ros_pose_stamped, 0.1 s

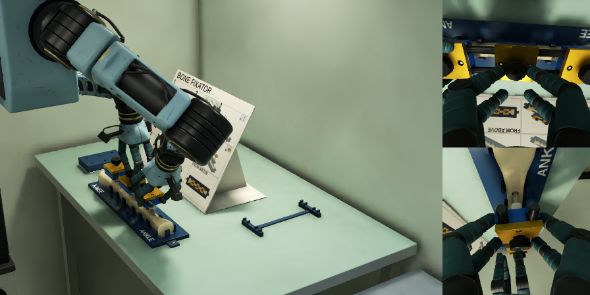R 301 -26 89, -4 59 -81, -100 -1 5, 48, tips 18 -31 131, 19 34 131, -19 29 130, -19 -28 130. L 314 75 113, 8 1 -100, -5 100 0, 23, tips 18 19 131, 19 -20 131, -19 -19 131, -19 19 131. Base. Camera -315 -1367 795, 48 79 -37, 85 -52 0
right_pose: {position: {x: 0.3007, y: -0.0263, z: 0.0894}, orientation: {x: -0.669, y: 0.675, z: 0.237, w: 0.202}}
right_gripper: {position: 0.0482}
right_thumb: {thumb_x: 0.0182, thumb_y: -0.0309, thumb_z: 0.1306}
right_index: {index_x: 0.0186, index_y: 0.0336, index_z: 0.1310}
right_middle: {middle_x: -0.0186, middle_y: 0.0287, middle_z: 0.1303}
right_ring: {ring_x: -0.0186, ring_y: -0.0277, ring_z: 0.1301}
left_pose: {position: {x: 0.3141, y: 0.0752, z: 0.1127}, orientation: {x: -0.027, y: 0.999, z: 0.002, w: 0.041}}
left_gripper: {position: 0.0229}
left_thumb: {thumb_x: 0.0184, thumb_y: 0.0190, thumb_z: 0.1310}
left_index: {index_x: 0.0186, index_y: -0.0201, index_z: 0.1313}
left_middle: {middle_x: -0.0186, middle_y: -0.0189, middle_z: 0.1309}
left_ring: {ring_x: -0.0186, ring_y: 0.0188, ring_z: 0.1309}
base: {forward: 0.0000, left: 0.0000, turn_left: 0.000}

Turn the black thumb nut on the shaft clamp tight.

right_pose: {position: {x: 0.3009, y: -0.0263, z: 0.0890}, orientation: {x: -0.669, y: 0.675, z: 0.235, w: 0.202}}
right_gripper: {position: 0.0331}
right_thumb: {thumb_x: 0.0183, thumb_y: -0.0278, thumb_z: 0.1301}
right_index: {index_x: 0.0186, index_y: 0.0237, index_z: 0.1290}
right_middle: {middle_x: -0.0186, middle_y: 0.0286, middle_z: 0.1309}
right_ring: {ring_x: -0.0186, ring_y: -0.0250, ring_z: 0.1298}
left_pose: {position: {x: 0.3141, y: 0.0750, z: 0.1130}, orientation: {x: -0.027, y: 0.999, z: 0.002, w: 0.041}}
left_gripper: {position: 0.0053}
left_thumb: {thumb_x: 0.0184, thumb_y: 0.0054, thumb_z: 0.1260}
left_index: {index_x: 0.0186, index_y: 0.0020, index_z: 0.1223}
left_middle: {middle_x: -0.0186, middle_y: 0.0002, middle_z: 0.1228}
left_ring: {ring_x: -0.0186, ring_y: -0.0003, ring_z: 0.1228}
